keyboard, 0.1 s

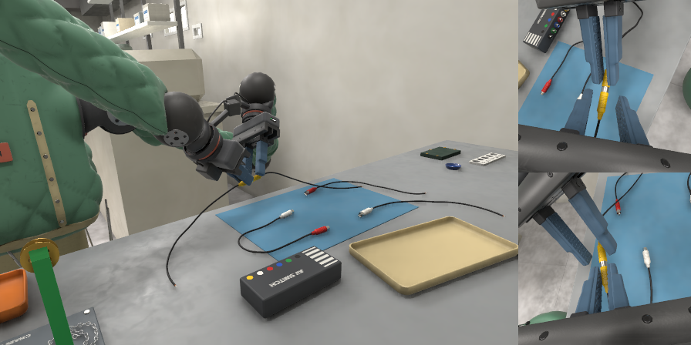R -42 228 661, 45 69 56, 78 0 -63, 10. L -23 228 695, -8 76 -65, -70 42 58, 32. Camera 1135, -2 31 95, 100 5 0

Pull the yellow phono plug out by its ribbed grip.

R> x10
